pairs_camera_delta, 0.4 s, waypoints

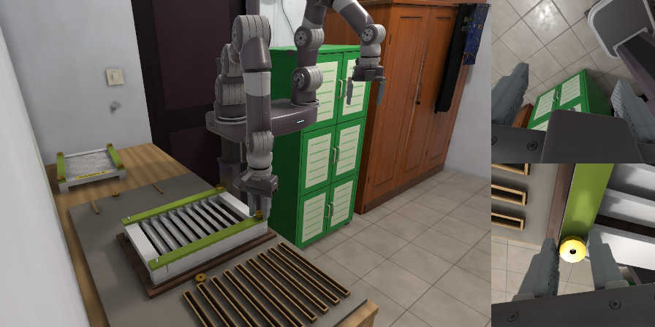R 42 146 906, 2 92 39, -87 -18 46, 34. L 431 -228 1108, 2 92 39, -99 -5 16, 94. Base. Camera 592, -2 -92 -39

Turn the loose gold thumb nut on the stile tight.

R: position x=+0 y=+0 z=+0 rotation rx=-0.5 ry=-27.2 rz=-11.7 grip=-34 | L: position x=+0 y=+0 z=+0 | base forward=+0 left=+0 turn_left=+0.0
